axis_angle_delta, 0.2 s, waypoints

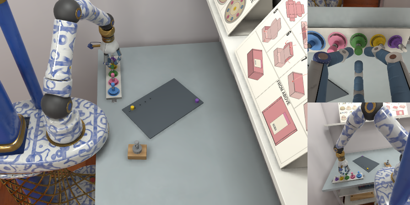R 253 430 95, 0 0 -100, 50 87 0, 24, tips 0 -20 146, 18 10 147, -17 10 147. Base. Camera 337 -819 1220, 7 65 -76, 99 -10 0

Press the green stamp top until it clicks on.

position: 0.0 0.0 -0.1; rotation: -0.35 0.13 -0.93 0.7; gripper: 1.5; thumb: 0.0 0.4 0.0; index: -0.5 -0.2 0.0; middle: 0.4 -0.2 0.0
base: 0.0 0.0 0.0
